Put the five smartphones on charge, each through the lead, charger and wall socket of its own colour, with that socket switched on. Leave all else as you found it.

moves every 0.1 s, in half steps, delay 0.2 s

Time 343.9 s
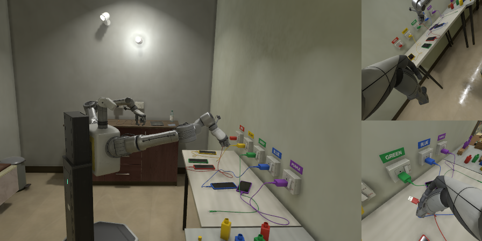C511 R584618665536585539548519414000t519546623i519561623m507548568r489546561e510580591 L416617791508600497408509537012t516469622i518429623m507453580r489456571e308579780

Rt505533478 B523543482
Rt505533478 B524547480
Rt505533478 B526550478
Rt505533478 B528553477
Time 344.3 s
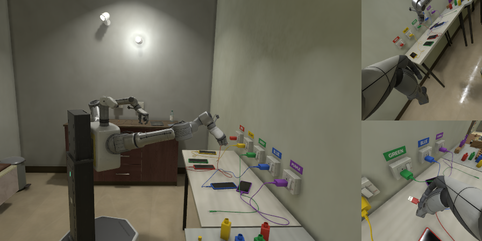C511 R582618673538585537544519412000t519546623i519561623m507548568r489546561e504580603 L420617808508600496410509542012t516469622i518429623m507453580r489456571e312579803

Rt505533478 B530555476
Rt505533478 B531558475
Rt505533478 B533560474
Rt505533478 B534562473
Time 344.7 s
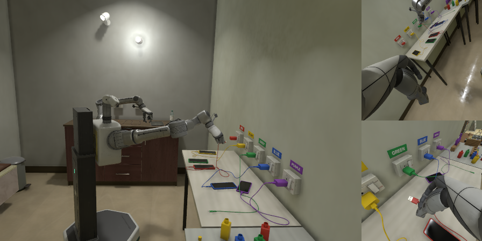C511 R580618683540585534538519409000t519546623i519561623m507548568r489546561e497580620 L428617829507600496413509548012t516469622i518429623m507453580r489456571e320579833

Rt504533478 B535564472
Rt504533478 B535565472
Rt504533478 B535566472
Rt504533478 B536567471
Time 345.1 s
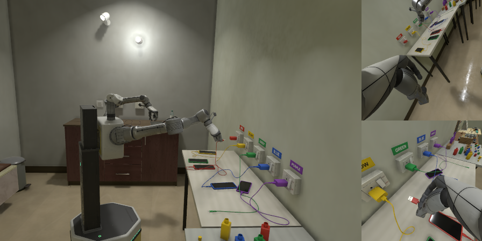C511 R579618696543585531530519406000t519546623i519561623m507548568r489546561e491580640 L439617854507600495417509555012t516469622i518429623m507453580r489456571e332579867

Rt504533478 B537567471
Rt504533478 B537567471
Rt504533478 B536567471
Rt504533478 B536567471
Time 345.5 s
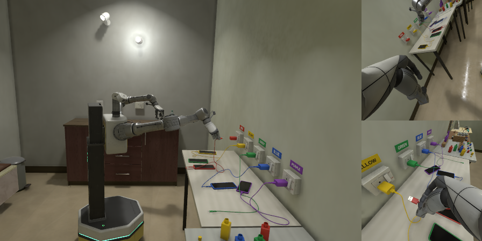C511 R578618710545585527522518404000t519546623i519561623m507548568r489546561e486580661 L453617879507600494422509562012t516469622i518429623m507453580r489456571e347579901

Rt504533478 B535565472
Rt504533478 B535564472
Rt504533478 B534563472
Rt504533478 B533562473
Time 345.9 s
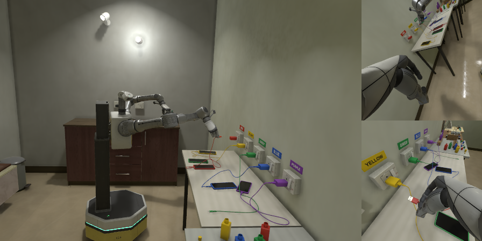C511 R579618723547585523514518403000t519546623i519561623m507548568r489546561e483580682 L469617902506600494428509568012t516469622i518429623m507453580r489456571e365579933

Rt504533478 B532559475
Rt504533478 B531557476
Rt504533478 B529554477
Rt504533478 B527551477
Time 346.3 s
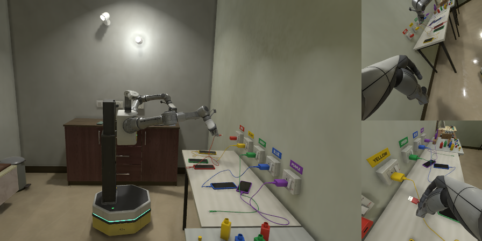C511 R581618735549585519506518402000t519546623i519561623m507548568r489546561e482580702 L485617923506600493433509574012t516469622i518429623m507453580r489456571e384579961

Rt504533478 B525548479
Rt504533478 B524545481
Rt504533478 B522541482
Rt504533478 B520537484
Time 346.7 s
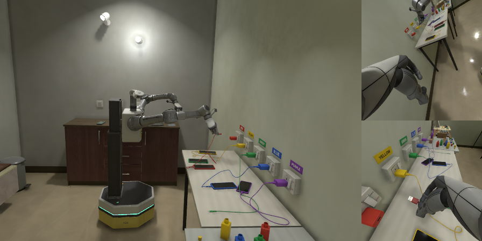C511 R583618745550585516500518402000t519546623i519561623m507548568r489546561e482580717 L499617938505600493438509578012t516469622i518429623m507453580r489456571e400579982

Rt504533478 B518534485
Rt504533478 B515530487
Rt504533478 B513525489
Rt504533478 B511520492
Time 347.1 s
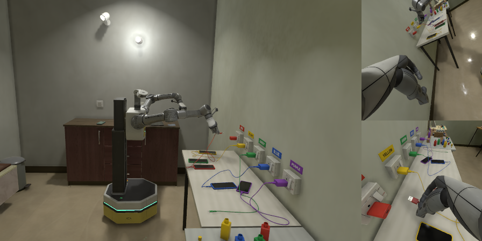C511 R585618752551585513495518402000t519546623i519561623m507548568r489546561e483580728 L511617949505600493442509581012t516469622i518429623m507453580r489456571e413579997

Rt504533478 B509516493
Rt504532478 B506512495
Rt504532478 B503508497
R496498498501500499500t504533479
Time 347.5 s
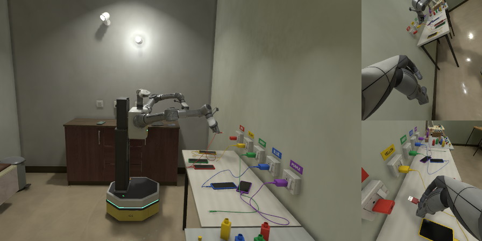C511 R587618756551585512493518402000t519546623i519561623m507548568r489546561e484580734 L517617954505600493444509582012t516469622i518429623m507453580r489456571e420579999

Rt504533479
Rt504533479
R500500497t504533478
Rt504532478
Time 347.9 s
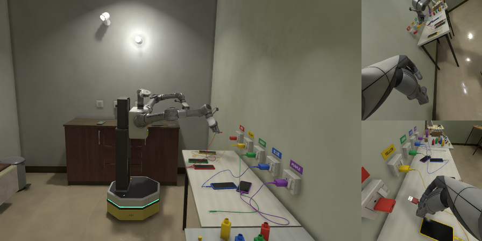C511 R586618756552585512492519402000t519546623i519561623m507548568r489546561e483580734 L517617955505600493444509583012t516469622i518429623m507453580r489456571e420579999

Rt504532478i508469475
Rt504533478
Rt504533479
Rt504533479
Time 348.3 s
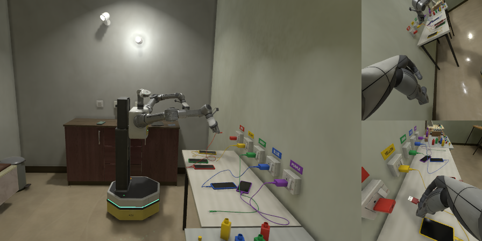C511 R586618756552585512492519402000t519546623i519561623m507548568r489546561e484580734 L517617955505600493444509583012t516469622i518429623m507453580r489456571e420579999

Rt504532478
Rt504532478
R504506502t504532478
R515520505t504533479
R531540510t504533479
R545554514500498500500t504532478
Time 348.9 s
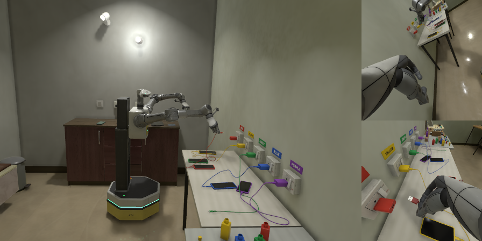C511 R588620757551585513492519402000t519546623i519561623m507548568r489546561e485581736 L517617955505600493444509583012t516469622i518429623m507453580r489456571e420579999

R545552514t504532478
R533542510t504532478
R517522507t504533479
R504508502t504533479
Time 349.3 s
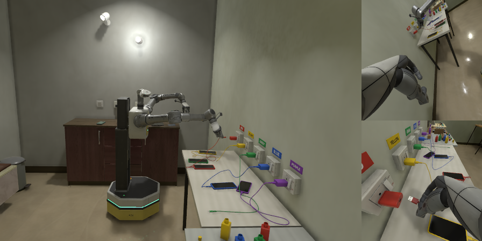C511 R597631760551585513493519402000t519546623i519561623m507548568r489546561e492587742 L518617955505600493444509583012t516469622i518429623m507453580r489456571e420579999

Rt504532478
Rt504532478
Rt504532478
R501498499501498499500t504532479
R506498497502494496500t504532479
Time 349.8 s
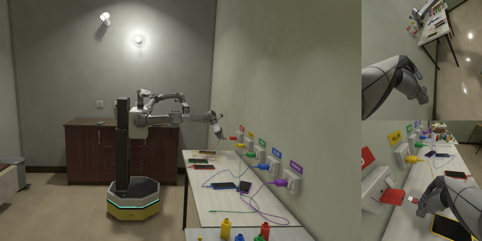C511 R598632760551585513493519402000t519546623i519561623m507548568r489546561e492588742 L517617955505600493444509583012t516469622i518429623m507453580r489456571e420579999

R509498498502490493500t504532478
R509498498502490496500t504532478
R507498499502492496500t504532479
R504498499502494496500t504532479
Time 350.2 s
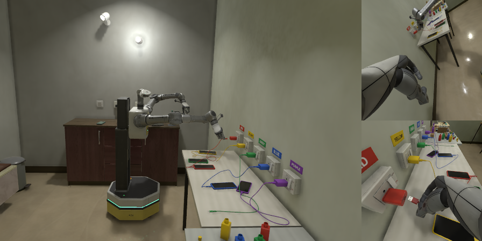C511 R600632760553583516499520402000t519546623i519561623m507548568r489546561e492589741 L517617955505600493444509583012t516469622i518429623m507453580r489456571e420579999

R501498499t504532479
R501498499t504532479
R503498500t504532479
Rt504532479
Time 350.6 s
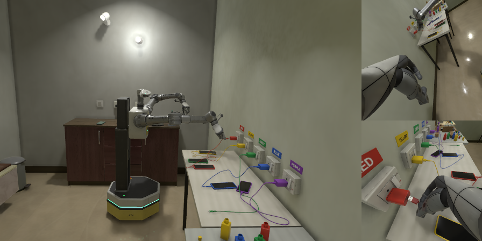C511 R601632760554582519502521402000t519546623i519561623m507548568r489546561e491589740 L517617955505600493444509583012t516469622i518429623m507453580r489456571e420579999

R500498500t504532479
R499500501t504532479
R499502501t504532479
R499502501t504532479
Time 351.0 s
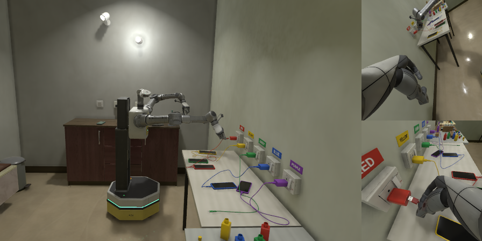C511 R602632760554582519502521402000t519546623i519561623m507548568r489546561e492589741 L517617955505600493444509583012t516469622i518429623m507453580r489456571e420579999

R500498500500496508500t504532479e509492516
R500490497498490521500t504532479
R503484494496484531500t504532479
R505484493495484534500t504532479
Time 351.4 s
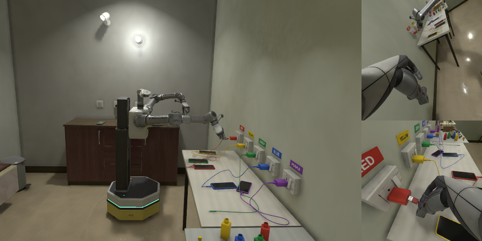C511 R602632760550585520503521402000t519546623i519561623m507548568r489546561e493588743 L517617955505600493444509583012t516469622i518429623m507453580r489456571e420579999

R503486494497488524500t504532479
R500492497498494510500t504532479
Rt504532479
Rt504532479
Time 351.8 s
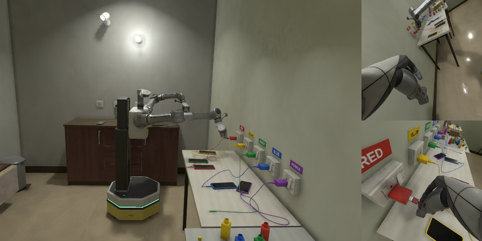C511 R602630759530593522509520402000t519546623i519561623m507548568r489546561e497586751 L518617955505600493444509583012t516469622i518429623m507453580r489456571e420579999

Rt504532479
R500498500t504532479
R503500500500498500500t504532479
R506500500t504532479
R510500499t504532479
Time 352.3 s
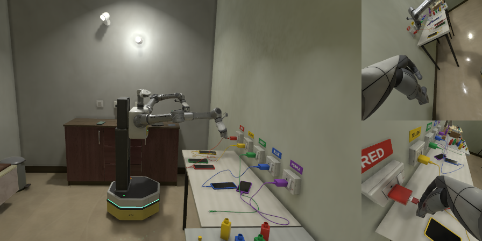C511 R602630759530593521510519402000t519546623i519561623m507548568r489546561e498586751 L517617955505600493444509583012t516469622i518429623m507453580r489456571e420579999

R514500501t504532479
R514500501t504532479
R515500502t504532479
R514500501t504532479
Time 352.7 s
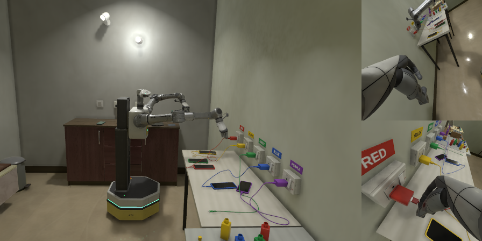C511 R604630759530593521510519402000t519546623i519561623m507548568r489546561e499587754 L517617955505600493444509583012t516469622i518429623m507453580r489456571e420579999

Rt504533478i507470477
Rt504533478
Rt504533478
Rt504533478
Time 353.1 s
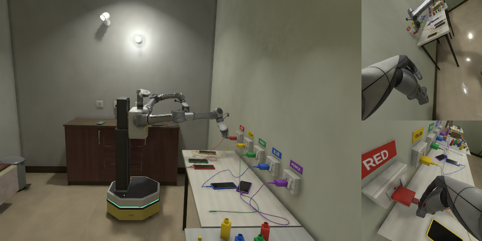C511 R605630759529593521510519402000t519546622i519560623m507548568r489546561e500587755 L517617955505600493444509583012t516469622i518429623m507453580r489456571e420579999

Rt504533478
Rt504533478
Rt504533478
Rt504533478
Rt504533478
Rt504533478
Rt504533478
Rt504533478
Rt504533478
Rt504533478
Rt504533478
Rt504533478
Rt504533478
Rt504533478
Rt504527484i506475483 Lt500498500
R503500500t501511495i502489495 Lt501495500i501504500
R497498500500500500500t500499500i500501500 Lt501495500
R496498498 Lt501495500i500504500
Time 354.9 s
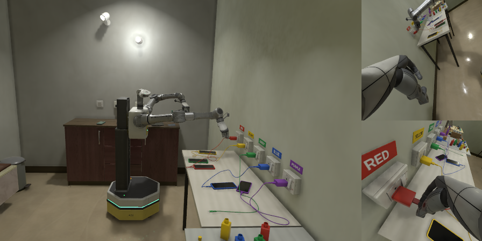C511 R605630759530593521510519402000t519546623i519560623m507548568r489546561e500587755 L517617955505600493444509583010t517467622i518430623m507453580r489456571e420579999

R494498500t500499500i500501500 Lt501495500i500504500
R489490497t500499500i500501500 Li500504500
R482478495t500497500i500503500 Li500505500
R472462490500498500500t499492500i499507500m500499503r500499503 Li500501500
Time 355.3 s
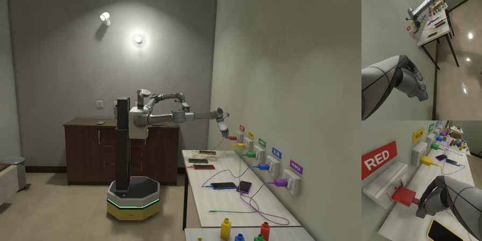C511 R605629759529593521510519402000t519544622i519562623m507548568r489546561e499586754 L518617955505600493444509582001t518461622i519435624m507453580r489456571e420579999

R465452488500492500500t498488500i498509500m500499506r500499506e479470473 Lt501493498i501505498m500500499r500500499
R461458487500474503500m499500508r500499506 Lt500499500i500501500m500500501r500500501
R460470488497452506500m499500507r500499506 Lt500498500i500502500m500500501r500500501
R457482488495436507500i500500501m500500506r500498505 Lt500503501i500501501
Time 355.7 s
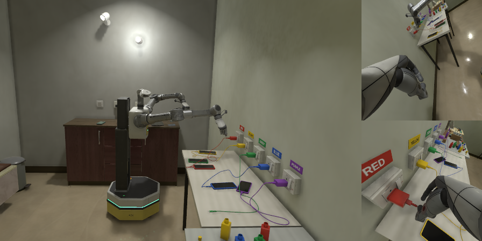C511 R598621757527593523518518403010t517533622i518571623m507547574r489545566e493581746 L517617955505600493444509583000t519457621i519438623m507453579r489456571e420579999

R452488489494428505500m500500502
R448490490494424505500i500498500m500500502
R447492492493424504500e445494448
R448496493494426503500m500500502
